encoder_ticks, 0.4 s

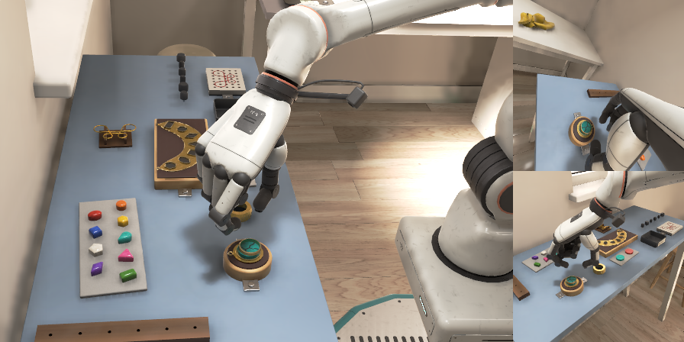R joints -2 -7 118 21 57 -83, 523 128 71, 0 0 -100, 64 76 0, 24, tips 23 35 155, 24 98 156, 9 62 105, -14 57 93, -30 56 84. Torso joints 292. Base. Camera 596 865 684, -9 -81 -57, -100 6 8
2028,1966,3385,2286,2699,1107,24,23,35,155,24,98,156,9,62,105,-14,57,93,-30,56,84,292,0,0,2048

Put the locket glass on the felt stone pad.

2019,1965,3394,2296,2685,1109,25,23,34,154,23,99,156,9,62,105,-14,57,94,-30,56,84,292,0,0,2048
